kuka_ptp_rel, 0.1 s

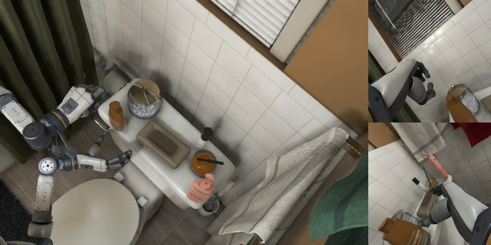R joints 9 7 -37 109 -65 -78 148, 512 -136 412, 98 8 -18, 9 -100 3, 90, tips 15 -5 125, 21 100 126, 4 101 126, -13 101 122, -28 101 104. L joints 72 12 -75 107 -11 -93 76, 549 -41 559, 76 1 -65, -65 -4 -76, 5, tips 17 -32 106, 18 -62 108, 7 -43 74, -10 -40 66, -21 -39 60. Torso joints 435. Camera 281 -468 1505, 38 19 -91, 68 -72 13

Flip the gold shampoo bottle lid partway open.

R: PTP_REL {A1 1.17, A2 -2.73, A3 -2.17, A4 -3.29, A5 -2.13, A6 -1.69, A7 1.30}
R: GRIP(93.2)
L: PTP_REL {A1 -0.07, A2 0.03, A3 -0.05, A4 -0.01, A5 -0.06, A6 0.04, A7 0.06}
L: GRIP(5.5)
